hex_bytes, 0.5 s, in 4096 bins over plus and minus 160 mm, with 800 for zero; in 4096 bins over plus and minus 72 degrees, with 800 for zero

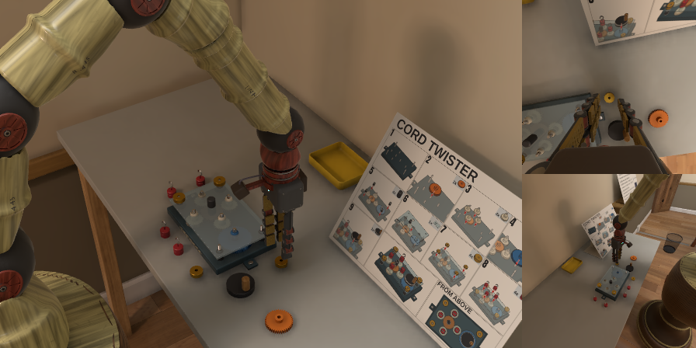R 30 968 962, 1 100 1, 41 1 -91, 36. Base. Camera 1034, -1 64 77, 100 1 0

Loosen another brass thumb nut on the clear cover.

75D4156CD7FF7FA952B9A800800800
